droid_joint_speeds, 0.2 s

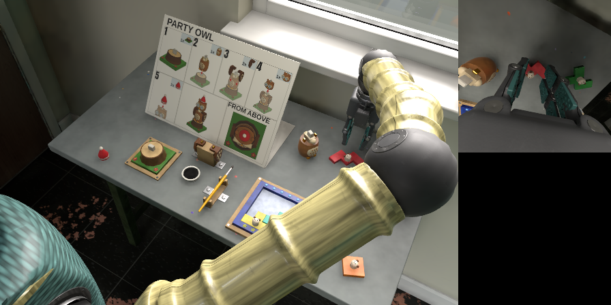R joints 128 34 31 80 -50 -66 16, 876 -365 858, -1 -1 -100, 9 -100 0, 33. Torso joints 471. Base. Camera 33 -471 1709, 56 33 -76, 51 -86 0

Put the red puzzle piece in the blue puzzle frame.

[-0.07, 0.01, -0.06, 0.08, -0.03, 0.16, 0.04, 0.70, 0.000, 0.000, 0.000, 0.00]
